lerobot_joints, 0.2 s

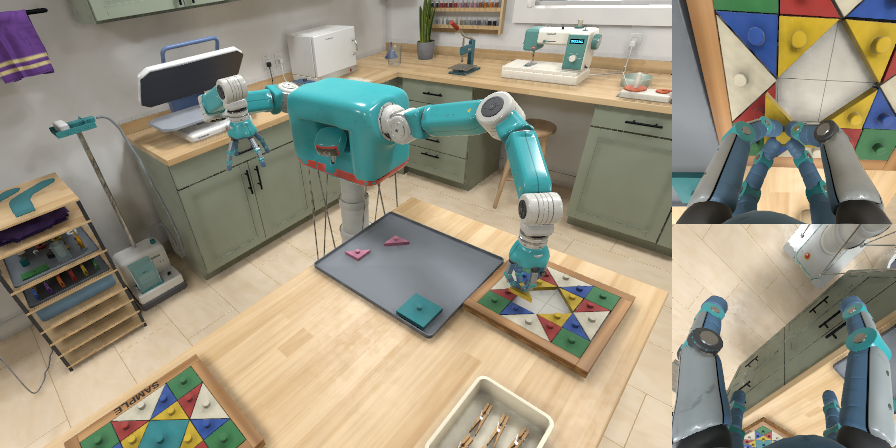R joints 95 28 -52 89 97 -112 -8, 418 -39 276, 0 0 -100, 0 100 0, 126, tips 0 -73 123, 72 0 123, 0 72 123, -72 0 123. L joints 4 110 -44 67 -51 64 94, 238 773 75, 1 0 -100, -70 72 0, 10, tips 0 11 122, 11 0 123, 0 -13 122, -11 0 123. Torso joints 492. Base. Camera 1013 979 766, -56 -61 -56, -69 72 -10
{"right_j1.pos": 94.9, "right_j2.pos": 28.4, "right_j3.pos": -52.1, "right_j4.pos": 88.5, "right_j5.pos": 97.2, "right_j6.pos": -111.7, "right_j7.pos": -7.9, "right_grip.pos": 100, "right_thumb_x.pos": 0.0, "right_thumb_y.pos": -72.6, "right_thumb_z.pos": 123.2, "right_index_x.pos": 72.4, "right_index_y.pos": 0.0, "right_index_z.pos": 123.3, "right_middle_x.pos": 0.0, "right_middle_y.pos": 72.4, "right_middle_z.pos": 123.3, "right_ring_x.pos": -72.4, "right_ring_y.pos": 0.0, "right_ring_z.pos": 123.3, "left_j1.pos": 3.6, "left_j2.pos": 110.0, "left_j3.pos": -44.3, "left_j4.pos": 66.7, "left_j5.pos": -51.5, "left_j6.pos": 63.7, "left_j7.pos": 94.1, "left_grip.pos": 8, "left_thumb_x.pos": 0.0, "left_thumb_y.pos": 10.6, "left_thumb_z.pos": 122.2, "left_index_x.pos": 11.2, "left_index_y.pos": 0.0, "left_index_z.pos": 122.8, "left_middle_x.pos": 0.0, "left_middle_y.pos": -12.6, "left_middle_z.pos": 122.0, "left_ring_x.pos": -11.5, "left_ring_y.pos": 0.0, "left_ring_z.pos": 122.8, "t1.pos": 491.9, "forward.pos": 0.0, "left.pos": 0.0, "turn_left.pos": 0.0}

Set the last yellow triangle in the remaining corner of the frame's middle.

{"right_j1.pos": 94.9, "right_j2.pos": 28.4, "right_j3.pos": -52.1, "right_j4.pos": 88.6, "right_j5.pos": 97.2, "right_j6.pos": -111.7, "right_j7.pos": -7.9, "right_grip.pos": 100, "right_thumb_x.pos": 0.0, "right_thumb_y.pos": -72.5, "right_thumb_z.pos": 123.2, "right_index_x.pos": 72.3, "right_index_y.pos": 0.0, "right_index_z.pos": 123.3, "right_middle_x.pos": 0.0, "right_middle_y.pos": 72.3, "right_middle_z.pos": 123.3, "right_ring_x.pos": -72.3, "right_ring_y.pos": 0.0, "right_ring_z.pos": 123.3, "left_j1.pos": 4.0, "left_j2.pos": 107.2, "left_j3.pos": -44.0, "left_j4.pos": 63.1, "left_j5.pos": -52.9, "left_j6.pos": 64.1, "left_j7.pos": 96.0, "left_grip.pos": 0, "left_thumb_x.pos": 0.0, "left_thumb_y.pos": 3.0, "left_thumb_z.pos": 118.3, "left_index_x.pos": -1.8, "left_index_y.pos": 0.0, "left_index_z.pos": 115.5, "left_middle_x.pos": 0.0, "left_middle_y.pos": -2.6, "left_middle_z.pos": 116.9, "left_ring_x.pos": 1.5, "left_ring_y.pos": 0.0, "left_ring_z.pos": 115.5, "t1.pos": 491.9, "forward.pos": 0.0, "left.pos": 0.0, "turn_left.pos": 0.0}
